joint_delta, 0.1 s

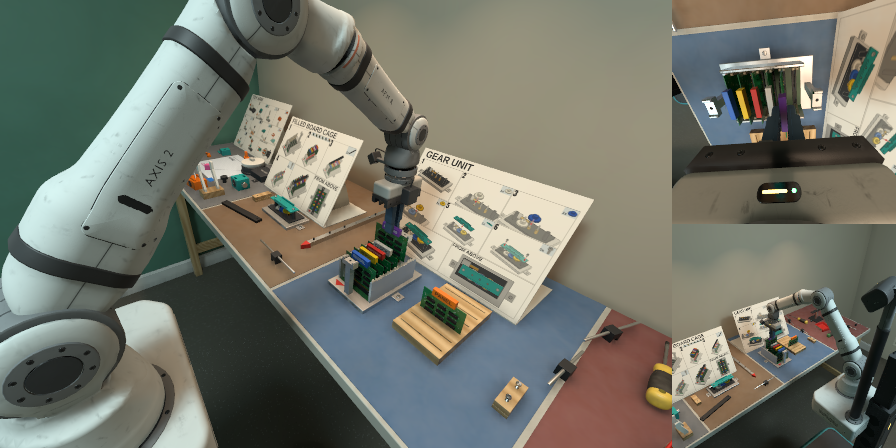R joints -8 37 88 0 55 95, 649 87 149, 0 0 -100, 100 6 0, 9. Torso joints 484. Base. Camera 171 -338 517, 51 70 -51, 82 -58 3

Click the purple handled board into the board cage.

R500510505500486500491 B500500500
